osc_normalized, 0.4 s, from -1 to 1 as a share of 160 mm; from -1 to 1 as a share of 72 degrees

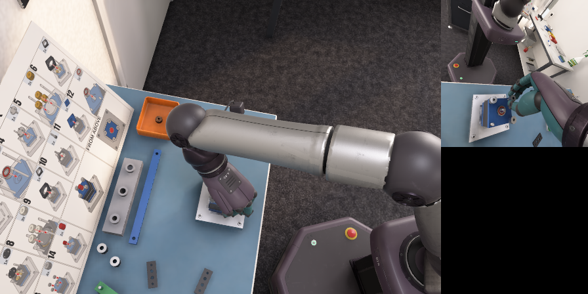R 449 -215 113, 0 0 -100, -57 82 0, 7, tips 15 35 124, 24 57 126, 6 58 125, -10 42 59, -22 41 53. Base. Camera 584 14 925, -15 -40 -91, -97 24 6

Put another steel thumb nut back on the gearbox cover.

[0.000, 0.001, -0.006, 0.000, 0.000, 0.000, 1.00, 0.000, 0.000, 0.000, 0.000, 0.000, 0.000, 0.000, 0.000, 0.000, 0.000, 0.000, 0.000, 0.000, 0.000, 0.000, 0.000, 0.000, 0.000]
